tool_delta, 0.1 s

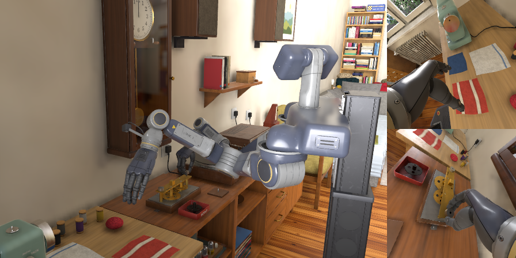R -22 600 1598, 0 100 0, -73 0 -69, 19, tips 15 29 124, 24 63 125, 7 64 125, -10 43 56, -22 42 51. L -179 461 1047, -7 99 14, 32 -11 94, 96, tips 15 12 123, 21 -106 124, 4 -106 125, -13 -107 122, -28 -104 102. Base. Camera 709, 0 24 97, 100 -2 0

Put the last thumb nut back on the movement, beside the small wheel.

R501498500500500500485t501513496i499493498m500493497r500500500l500500500 L500500500500500500500t500500500 B500500500
